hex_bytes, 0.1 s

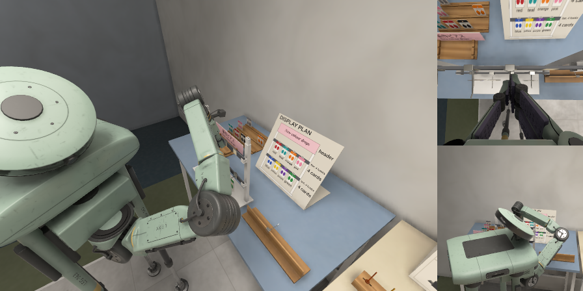R -32 479 642, 29 93 20, 49 4 -87, 1. Base. Camera 747, -4 60 80, 100 7 0

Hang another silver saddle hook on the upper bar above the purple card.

800800800800800800DE0800800800
